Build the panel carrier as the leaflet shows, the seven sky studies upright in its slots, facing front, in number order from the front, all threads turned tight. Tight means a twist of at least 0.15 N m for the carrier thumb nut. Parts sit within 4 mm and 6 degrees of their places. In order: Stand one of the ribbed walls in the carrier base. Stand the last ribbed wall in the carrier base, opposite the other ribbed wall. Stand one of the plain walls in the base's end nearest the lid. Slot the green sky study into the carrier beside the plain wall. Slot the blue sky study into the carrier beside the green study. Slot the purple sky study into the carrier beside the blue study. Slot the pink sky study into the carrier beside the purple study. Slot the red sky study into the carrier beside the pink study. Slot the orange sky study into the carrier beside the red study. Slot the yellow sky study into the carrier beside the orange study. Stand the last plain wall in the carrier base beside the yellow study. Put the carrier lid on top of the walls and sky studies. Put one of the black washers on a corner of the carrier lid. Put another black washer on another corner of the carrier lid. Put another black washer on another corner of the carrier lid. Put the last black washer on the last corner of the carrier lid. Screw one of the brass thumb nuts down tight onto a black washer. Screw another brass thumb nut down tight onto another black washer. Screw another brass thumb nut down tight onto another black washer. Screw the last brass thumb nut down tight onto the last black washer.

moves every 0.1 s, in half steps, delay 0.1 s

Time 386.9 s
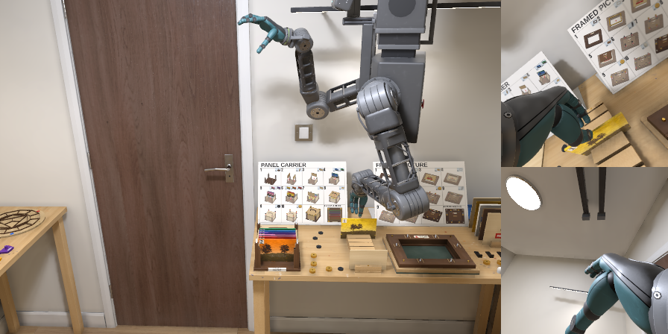C521 R501531660423533446454412511096t515488623i521606624m504606625r487607622e571612730 L612719675500600500493500400013t515467624i521440625m504440625r487439622e620654564

L500524500
L500520502
L500512502
hold
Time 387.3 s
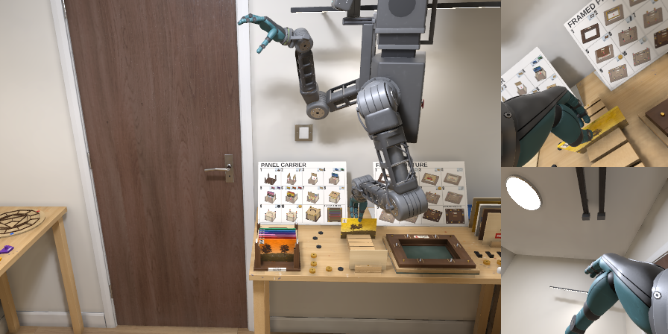C521 R501531660423533446454412511096t515488623i521606624m504606625r487607622e571612730 L612724675500600501493501400013t515467624i521440625m504440625r487439622e619654565

hold
Lt500495500i500504500m500505500r500506500
hold
Li500504500m500505500r500506500
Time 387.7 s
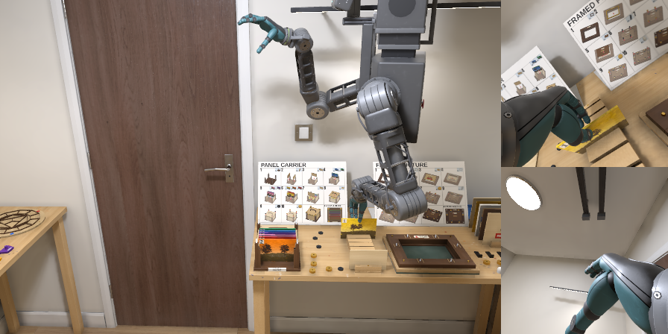C521 R501531660423533446454412511096t515488623i521606624m504606625r487607622e571612730 L612725675500600501493501400008t515465624i521442625m504442626r487442622e619654565

Lt500496500i500504500m500505500r500506500
Lt500496500i500504500m500505500
Lt500501500i500504500m500501500r500501499
Lt500497499i499500500m500501499r501503499
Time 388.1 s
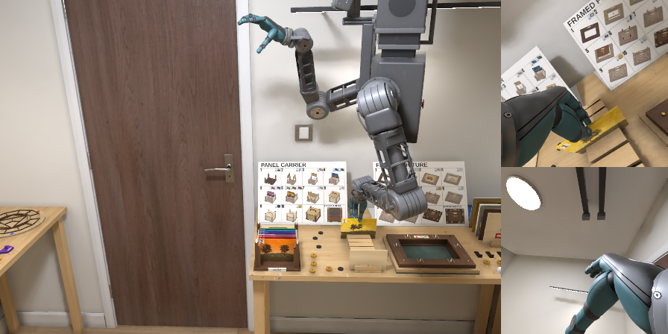C521 R501531660423533446454412511096t515488623i521606624m504606625r487607622e571612730 L612725675500600501493501400002t515463625i521446625m504447626r487447622e619654565

Lt500494498i499500500m500501499
Lm500502499r500501500
Li500501499r500501499
Lr500502499
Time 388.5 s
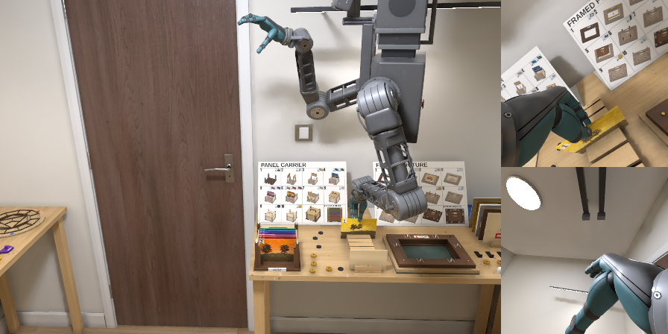C521 R501531660423533446454412511096t515488623i521606624m504606625r487607622e571612730 L612725675500600501493501400002t515463625i521446625m504447626r487447622e619654565

Lr500502499
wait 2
L500494502
L501484506498500498500
L499470506
L490458505
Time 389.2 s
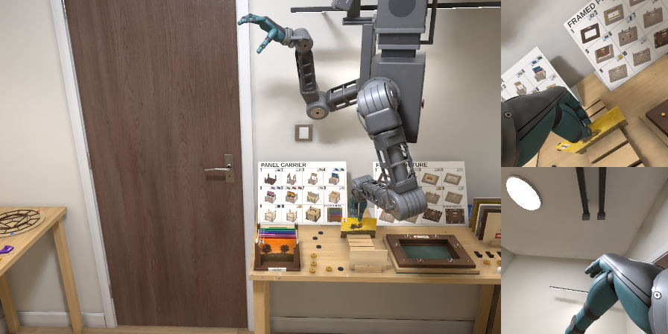C521 R501531660423533446454412511096t515488623i521606624m504606625r487607622e571612730 L612723676501600500493500400002t515463625i521446625m504447626r487447622e619654565

L468446501
L444438503
L426430505
L420426505e450514507
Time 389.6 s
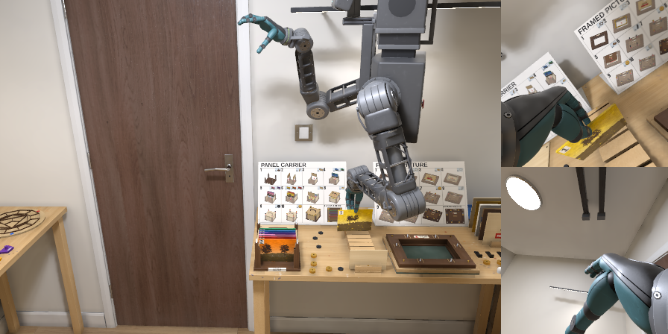C521 R501531660423533446454412511096t515488623i521606624m504606625r487607622e571612730 L606713676501600500493500400001t515462625i521445625m504447626r487449622e616655565

L416426500e442512507
L415428492e444510505
L417434474502500500500
L419442455502502502500
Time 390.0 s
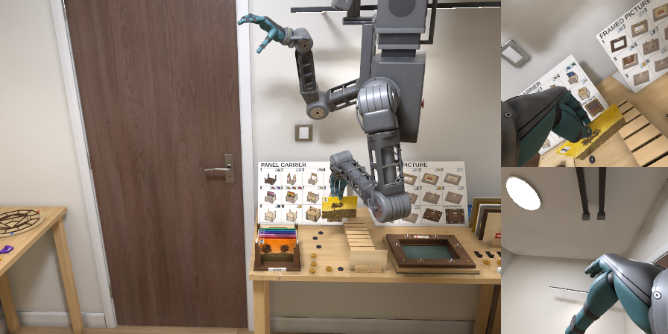C521 R501531660423533446454412511096t515488623i521606624m504606625r487607622e571612730 L586695675501600500493500400001t515462625i521445625m504447626r487449622e603657565

L418460437502504502500
L415478434502504502500
L411492432502504502500
L411498432502504502500e457476444
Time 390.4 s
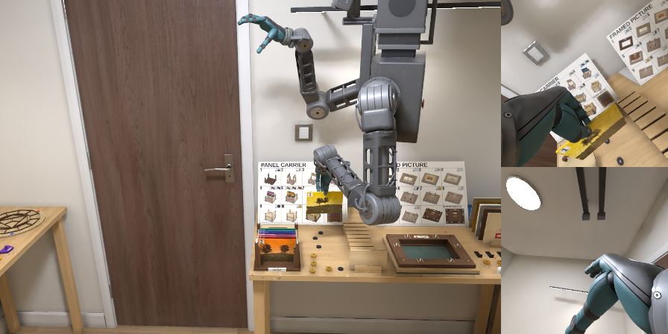C521 R501531660423533446454412511096t515488623i521606624m504606625r487607622e571612730 L568688663499600502491502400001t515462625i521445625m504447626r487449621e592654554

L409498430502504502500e461474445
L411500430502504502500
L409500430502504502500
L411500430502504502500
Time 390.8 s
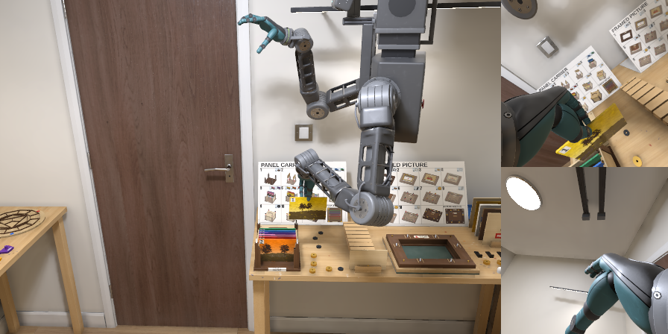C521 R501531660423533446454412511096t515488623i521606624m504606625r487607622e571612730 L552687650498600504488504401001t515462625i521445625m504447626r487449621e585650545

L411500432502504502500
L411502432502504502500e473470466
L415512434502502504500
L426528441502502502500
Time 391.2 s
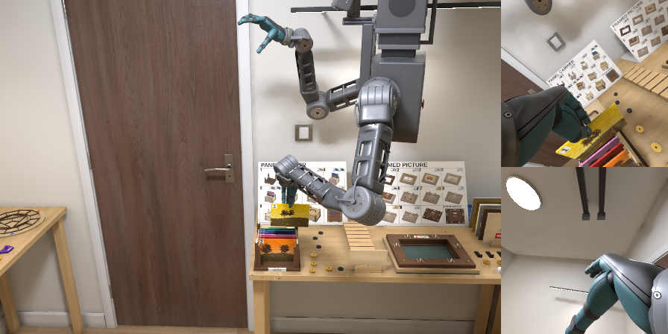C521 R501531660423533446454412511096t515488623i521606624m504606625r487607622e571612730 L532687635497600506485506401001t515462625i521445625m504447626r487449621e577643536

L454550464
L483560490
L502546502
L502522500
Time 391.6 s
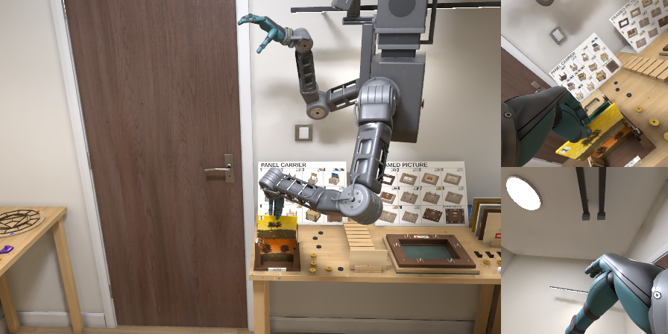C521 R501531660423533446454412511096t515488623i521606624m504606625r487607622e571612730 L522697627497600508484507402001t515462625i521445625m504447626r487449621e576641535

L498506498500500502500
L500504500
hold
hold
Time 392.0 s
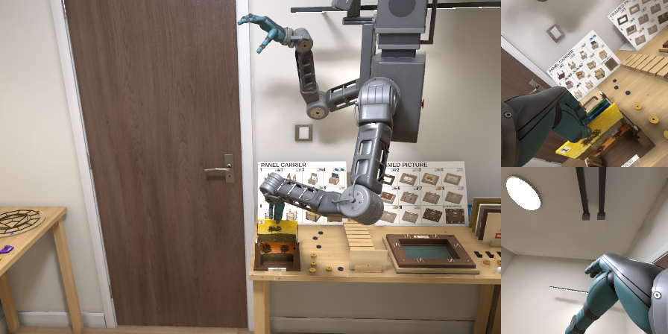C521 R501531660423533446454412511096t515488623i521606624m504606625r487607622e571612730 L522700627496600508484507402001t515462625i521445625m504447626r487449621e576642535

hold
L500502498500504500500
L499508494500506500500
L499510494500506500500
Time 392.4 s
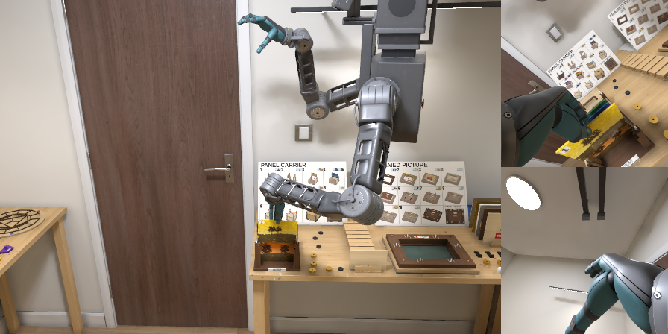C521 R501531660423533446454412511096t515488623i521606624m504606625r487607622e571612730 L522700627496600508482507402001t515462625i521445625m504447626r487449621e576642535

L502512498
L504510502
L504506502500500498500
L498506500499500494500
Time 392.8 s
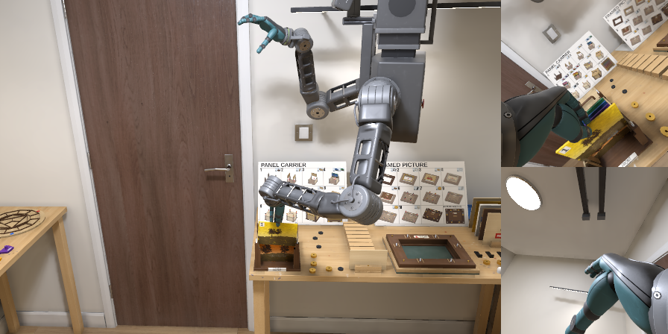C521 R501531660423533446454412511096t515488623i521606624m504606625r487607622e571612730 L522702627496600508480507402001t515462625i521445625m504447626r487449621e576642536

L492508501497500492500
L491512507493500493500
L493512511491500495500
L495508509494500497500
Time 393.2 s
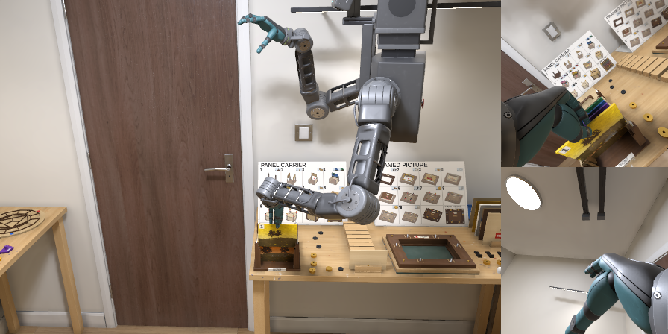C521 R501531660423533446454412511096t515488623i521606624m504606625r487607622e571612730 L521704627501600505480505402001t515462625i521445625m504447626r487449621e573643539

hold
hold
hold
L500514500
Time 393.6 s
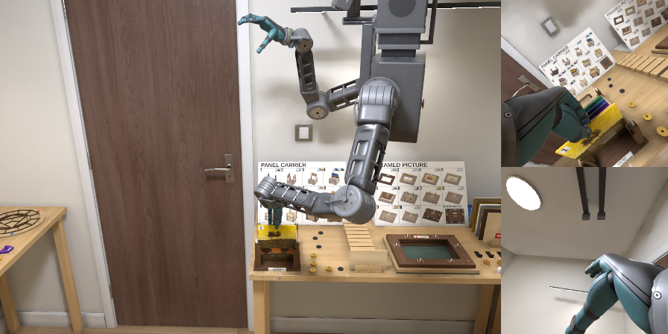C521 R501531660423533446454412511096t515488623i521606624m504606625r487607622e571612730 L521705628502600503480503402001t515462625i521445625m504447626r487449621e572644540

L500530498504500500500t501495499
L500536496518500498500
L499536492532498499500
L501536490538498498500
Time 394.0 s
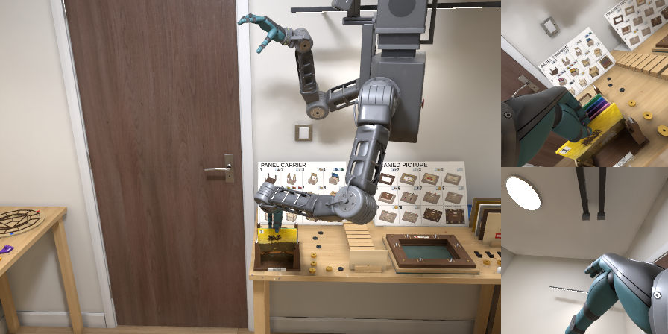C521 R501531660423533446454412511096t515488623i521606624m504606625r487607622e571612730 L521711628503599511480512403001t516462625i521445625m504447626r487449621e575645541

L501536492540500498500
L499532494540500498500
L499532494540500498500
L501530494540500498500
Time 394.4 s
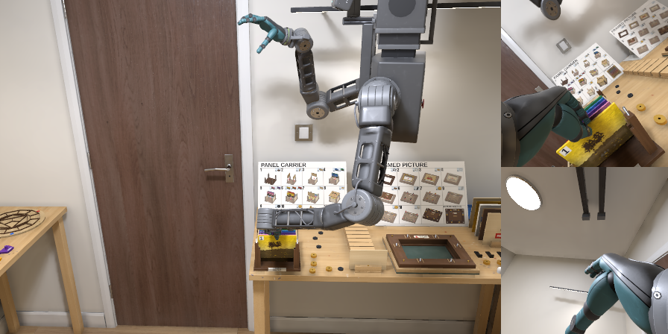C521 R501531660423533446454412511096t515488623i521606624m504606625r487607622e571612730 L521717627504593536482536409001t516462625i521445625m504447626r487448622e580648544

L500528496538500498500
L500526496538500498500
L500522496536500499500
L502512498524500498500
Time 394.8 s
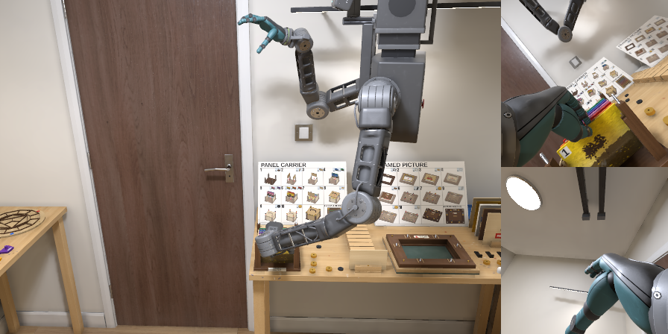C521 R501531660423533446454412511096t515488623i521606624m504606625r487607622e571612730 L521723627505576564483564425003t516462625i521444625m504446626r487449621e579653556

hold
hold
hold
L500500500500500500500
hold
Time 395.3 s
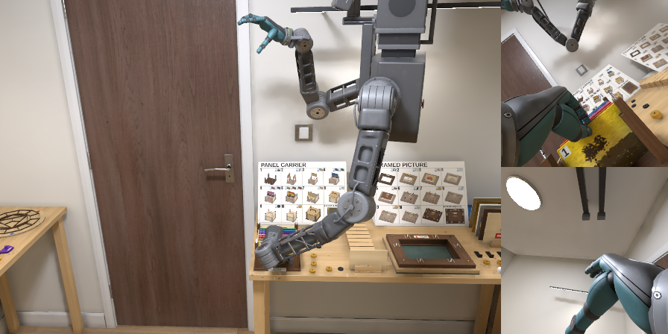C521 R501531660423533446454412511096t515488623i521606624m504606625r487607622e571612730 L521723626506571570483570430003t516462625i521443626m504445626r487449621e578654557

Lt499496498i500504499
hold
L500500500500500500500
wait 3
Lt499497499i500503499
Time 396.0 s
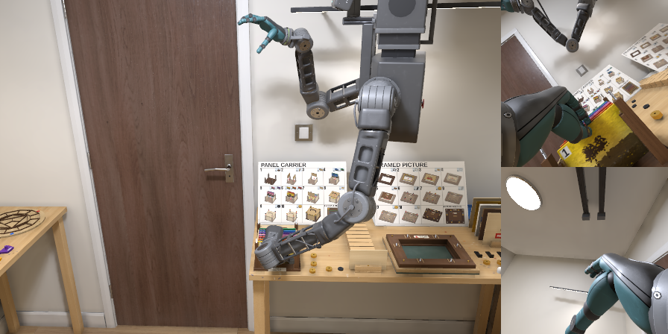C521 R501531660423533446454412511096t515488623i521606624m504606625r487607622e571612730 L521723626506571570483570430003t516462624i521444626m504446626r487449621e578654557

L500504502498500500500t500499500i500501500m500501500
L502506504498502500500t500501500i500499500m500499500r500499500
L502504504498502500500t500504500i500497500m500496500r500496500
Lt500505500i500496500m500496500r500495500
hold
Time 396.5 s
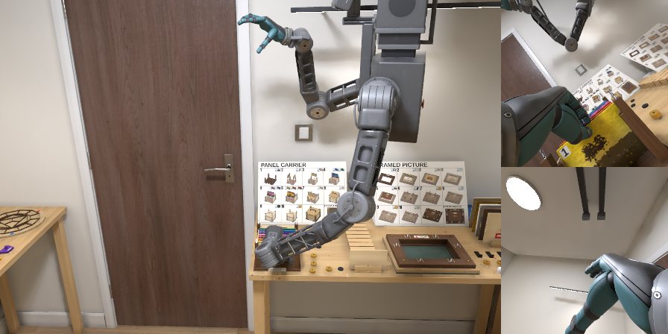C521 R501531660423533446454412511096t515488623i521606624m504606625r487607622e571612730 L521723627506572569483569430009t515465624i521441626m504442626r487446621e578654557

Li500498500m500498500
hold
Lt500499500i500498500
hold
L500496500498500500500
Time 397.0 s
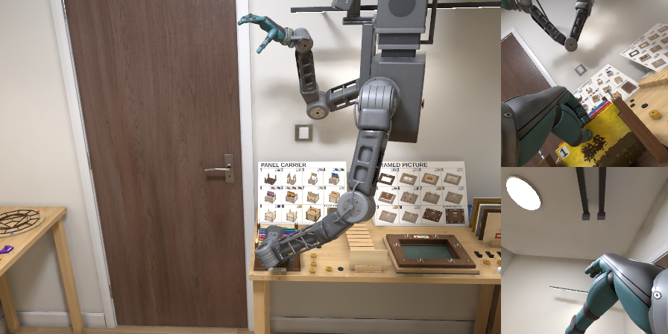C521 R501531660423533446454412511096t515488623i521606624m504606625r487607622e571612730 L521724627506572569483569430012t516467624i521439626m504440626r487444621e578654557

L498484502486500501500
L500472502474500500500
L502464502466500501500
L506462503462500504500i500501500m500498500r500495500
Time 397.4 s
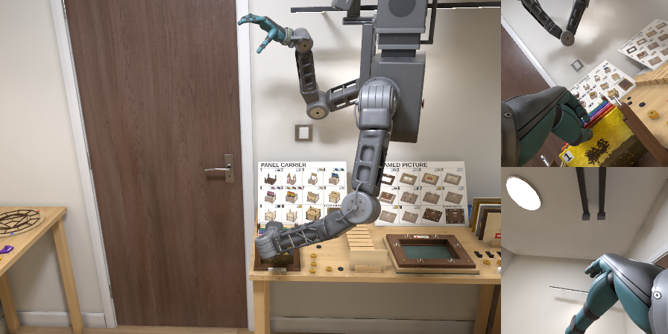C521 R501531660423533446454412511096t515488623i521606624m504606625r487607622e571612730 L521720627506580559482559421012t516466624i521438626m504440626r487444621e581653553

L516464504462498504500t500501500m500499499
L528470501462498504500
L542478500462498504500
L546482500464496503500i500501500
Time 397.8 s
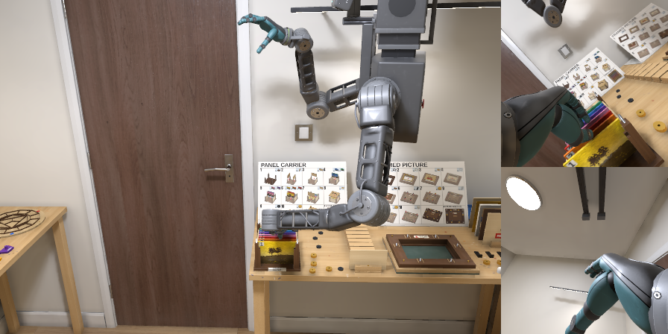C521 R501531660423533446454412511096t515488623i521606624m504606625r487607622e571612730 L527713626503595530481530407013t516467624i521439626m504439625r487439621e583646538

L550484501464496503500
L556484499464498503500
L574488497470496503500
L594494491478494500500t499500500
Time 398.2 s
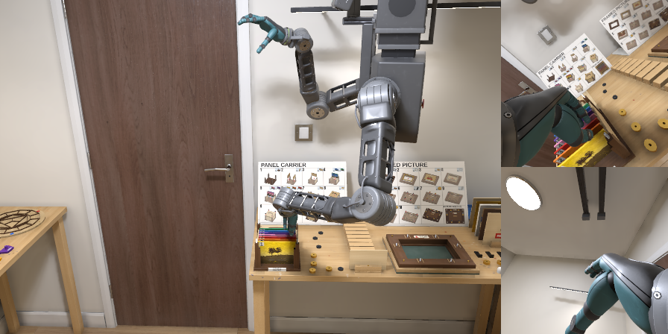C521 R501531660423533446454412511096t515488623i521606624m504606625r487607622e571612730 L537710625500600508483508402013t516467624i521440626m504439625r487439621e584642533

L605500488488494499500
L605504488496496500500
L609506488500496500500
L609506488500494500500e574470475
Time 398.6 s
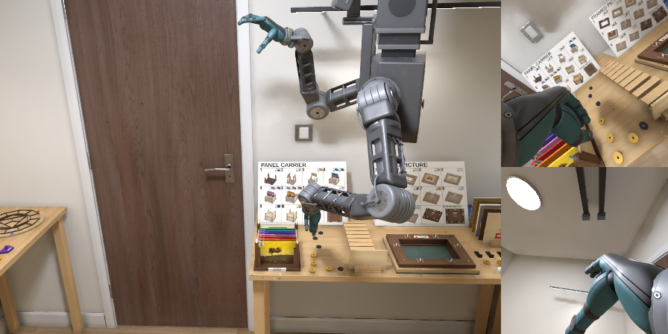C521 R501531660423533446454412511096t515488623i521606624m504606625r487607622e571612730 L559710623499600500487500401013t515467624i521440626m504439625r487439621e594637526

L609506486500494500500e577468481
L609506488500496500500e577466485
L609506488500496500500e575462487
L607508488500496500500e578460493
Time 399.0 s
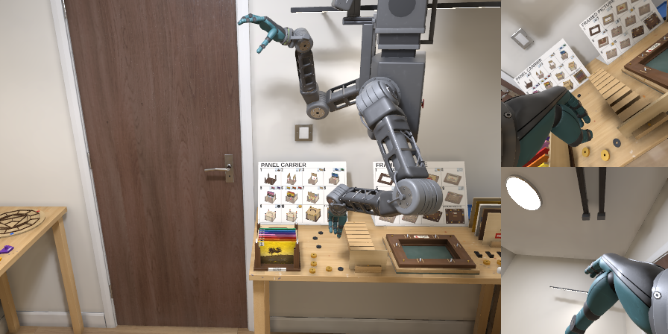C521 R501531660423533446454412511096t515488623i521606624m504606625r487607622e571612730 L585712620499600500491500400013t515467624i521440626m504439625r487439621e614628521

L605514486500494498500
L599524487
L577540491500498500500
L550546495
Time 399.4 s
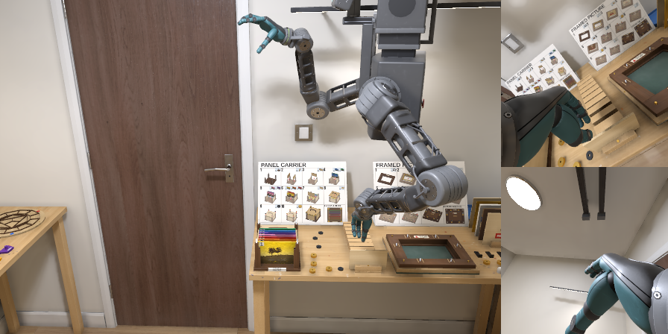C521 R501531660423533446454412511096t515488623i521606624m504606625r487607622e571612730 L604715617500600500494500400013t515467624i521440626m504439625r487439621e625622521

L524534498
L508514499
hold
L498502500
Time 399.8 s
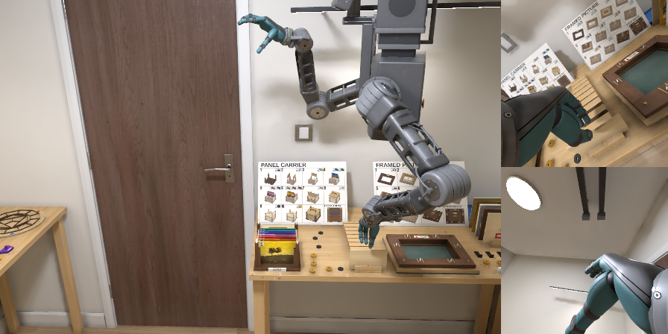C521 R501531660423533446454412511096t515488623i521606624m504606625r487607622e571612730 L609721617500600501494501400013t515467624i521440626m504439625r487439621e628623523

hold
hold
L498514500
L496528500498500500500
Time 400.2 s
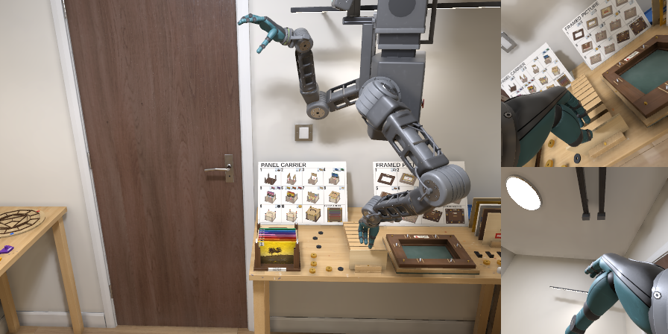C521 R501531660423533446454412511096t515488623i521606624m504606625r487607622e571612730 L608722617500600501494501400013t515467624i521440626m504439625r487439621e627623523

L498534500
L502530500
L500518500
hold
